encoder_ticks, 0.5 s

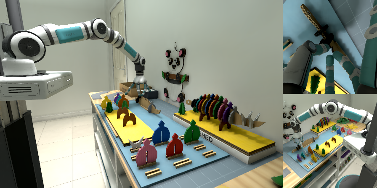R joints -44 65 56 0 59 117, 569 492 100, 0 0 -100, 29 -96 0, 13, tips 0 -15 146, 106 -35 135, 9 12 146, -8 11 146, -105 -34 136. Torso joints 750. Base. Camera 435 -670 371, 12 97 -22, 99 -13 -1
1548,2792,2681,2049,2716,3379,13,0,-15,146,106,-35,135,9,12,146,-8,11,146,-105,-34,136,750,0,0,2048

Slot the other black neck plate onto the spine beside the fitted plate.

1543,2807,2665,2049,2717,3384,14,0,-15,146,113,-37,130,9,12,146,-9,11,146,-110,-35,131,750,0,0,2048
